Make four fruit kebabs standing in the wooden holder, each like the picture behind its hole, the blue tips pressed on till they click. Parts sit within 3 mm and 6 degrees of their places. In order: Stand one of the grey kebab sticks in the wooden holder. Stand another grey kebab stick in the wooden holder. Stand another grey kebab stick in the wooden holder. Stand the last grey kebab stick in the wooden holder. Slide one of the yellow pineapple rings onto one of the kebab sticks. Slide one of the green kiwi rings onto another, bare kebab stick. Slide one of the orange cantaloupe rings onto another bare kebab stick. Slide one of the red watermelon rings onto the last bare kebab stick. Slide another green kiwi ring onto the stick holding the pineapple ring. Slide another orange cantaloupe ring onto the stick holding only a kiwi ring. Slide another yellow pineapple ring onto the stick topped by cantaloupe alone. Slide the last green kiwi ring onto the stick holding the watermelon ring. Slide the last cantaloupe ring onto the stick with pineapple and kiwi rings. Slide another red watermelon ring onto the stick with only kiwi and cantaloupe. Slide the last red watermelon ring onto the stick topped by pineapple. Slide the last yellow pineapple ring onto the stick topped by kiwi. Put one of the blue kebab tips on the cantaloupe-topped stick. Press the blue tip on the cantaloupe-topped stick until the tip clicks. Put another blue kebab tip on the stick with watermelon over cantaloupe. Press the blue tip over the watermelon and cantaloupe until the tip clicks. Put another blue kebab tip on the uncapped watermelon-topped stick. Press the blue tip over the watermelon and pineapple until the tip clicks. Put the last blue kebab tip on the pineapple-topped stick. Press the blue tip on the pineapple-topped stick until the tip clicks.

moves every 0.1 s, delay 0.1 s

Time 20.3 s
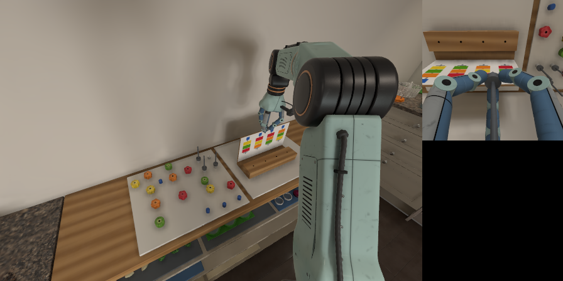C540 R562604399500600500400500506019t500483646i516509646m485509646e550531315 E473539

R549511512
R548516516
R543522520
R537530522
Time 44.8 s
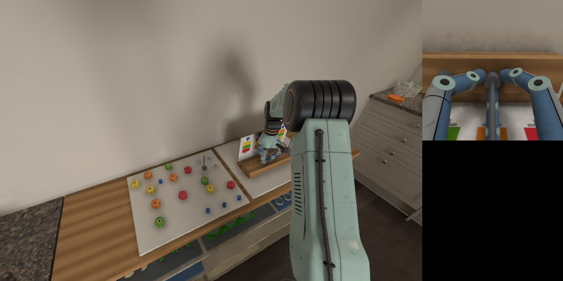C540 R564648398504600495400504505024t500480647i517510646m483509646e550543327 E473539

R500484500t500497500m496502500
R499469498t500498500i502501500m497502500
R497456494i502501500
R492452486501500501500m499501500
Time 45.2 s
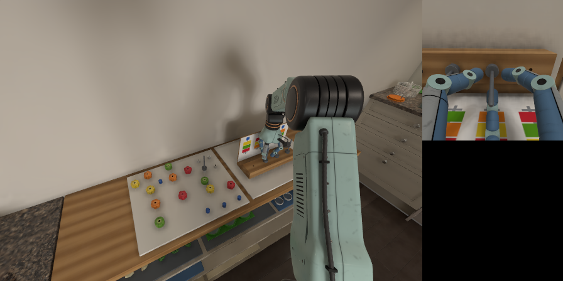C540 R564636397504600495400504505031t500476647i520512646m480511647e549538322 E473539

R485456479
R476464474
R469473472500500501500
R462482475
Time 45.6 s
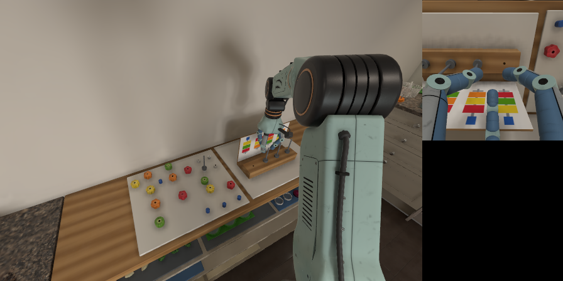C540 R554620386503600497400503506032t500476647i521512647m479512647e544526308 E473539

R456488479500500501500
R450494485
R449499491500500501500
R448503498501500501500
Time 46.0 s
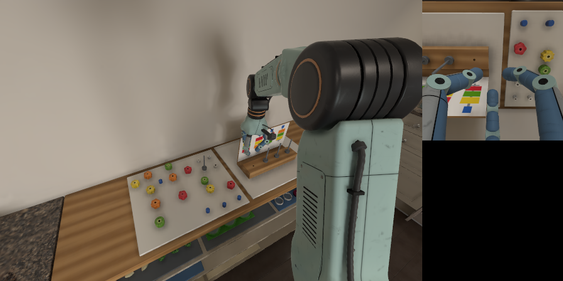C540 R533617380502600498400502506032t500476647i521512647m479512647e537522301 E473539

R449505503
R449508507
R451510511501500501500
R452513515501500502500
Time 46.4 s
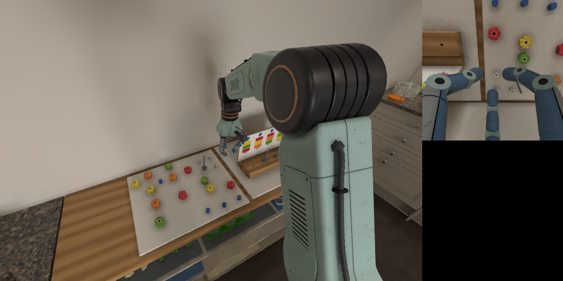C540 R511620382502600499400502506032t500476647i521512647m479512647e530525305 E473539

R453515517
R460518517
R469519515501500501500
R482516510
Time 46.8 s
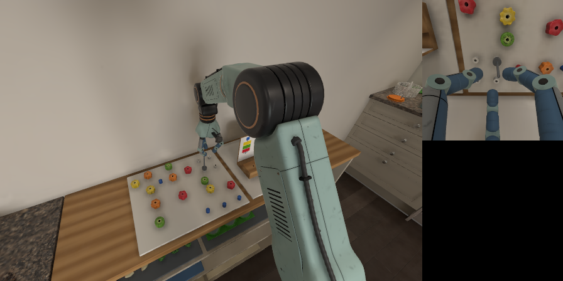C540 R493627389501600499400501506032t500476647i521512647m479512647e522534314 E473539

R492512505
R498506502
R500503500
hold
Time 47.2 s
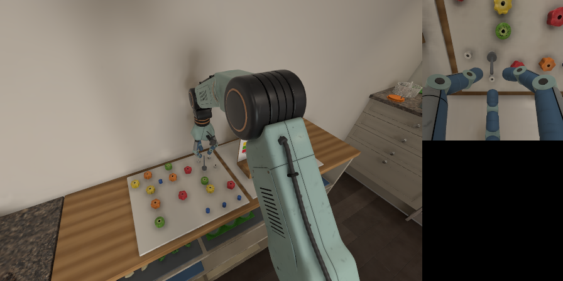C540 R491630391500600500400500506032t500476647i521512647m479512647e520536316 E473539

R500500500
R500501500
R500507500
R501516500
R501529500
